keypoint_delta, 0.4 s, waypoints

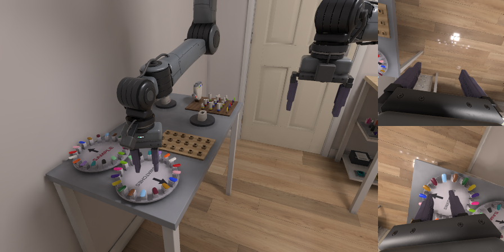R -122 364 453, 0 100 0, -100 0 -7, 39. L 308 212 487, 0 100 0, 92 0 -40, 94. Base. Camera 477, -1 47 88, 100 2 0

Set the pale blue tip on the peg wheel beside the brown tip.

R537470556511500502488500499 L501500501 B500500500
